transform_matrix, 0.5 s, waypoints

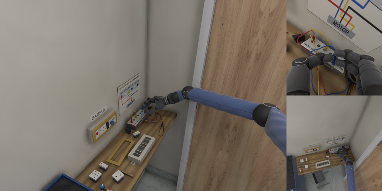R 1102 -112 968, 52 68 -52, 85 -35 39, 1, tips 0 -13 159, 15 9 160, -15 12 161. Base. Camera 55 254 1663, 84 -28 -47, -32 -95 1
matrix: -0.079 0.853 0.515 1.102 0.647 -0.349 0.678 -0.112 0.759 0.387 -0.524 0.968; gripper: 0.001; thumb: 0.000 -0.013 0.159; index: 0.015 0.009 0.160; middle: -0.015 0.012 0.161
base: 0.000 0.000 0.000

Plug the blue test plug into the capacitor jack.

matrix: -0.042 0.818 0.574 1.116 0.316 -0.534 0.784 -0.092 0.948 0.214 -0.236 0.967; gripper: 0.000; thumb: 0.000 0.006 0.146; index: 0.015 -0.005 0.151; middle: -0.015 -0.004 0.152
base: 0.000 0.000 0.001
